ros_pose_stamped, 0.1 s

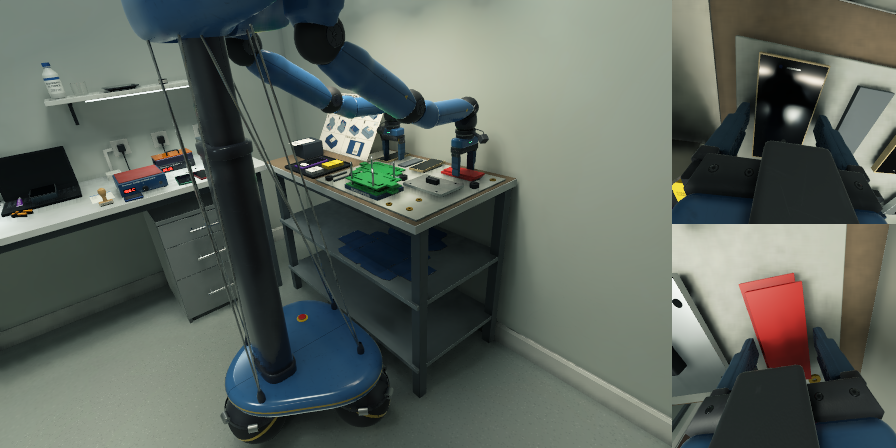R 694 -156 818, 0 0 -100, 100 0 0, 74. L 692 215 809, 0 0 -100, 0 -100 0, 86. Base. Camera -430 -992 1296, 49 76 -44, 81 -58 -10
right_pose: {position: {x: 0.6939, y: -0.1556, z: 0.8180}, orientation: {x: 0.705, y: 0.709, z: 0.002, w: 0.000}}
right_gripper: {position: 0.0742}
left_pose: {position: {x: 0.6923, y: 0.2153, z: 0.8089}, orientation: {x: 1.000, y: -0.001, z: 0.000, w: 0.001}}
left_gripper: {position: 0.0861}
base: {forward: 0.0000, left: 0.0000, turn_left: 0.000}

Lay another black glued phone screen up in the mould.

right_pose: {position: {x: 0.6937, y: -0.1556, z: 0.8176}, orientation: {x: 0.706, y: 0.709, z: 0.002, w: 0.000}}
right_gripper: {position: 0.0452}
left_pose: {position: {x: 0.6923, y: 0.2153, z: 0.8086}, orientation: {x: 1.000, y: -0.001, z: 0.000, w: 0.001}}
left_gripper: {position: 0.0571}
base: {forward: 0.0000, left: 0.0001, turn_left: 0.000}
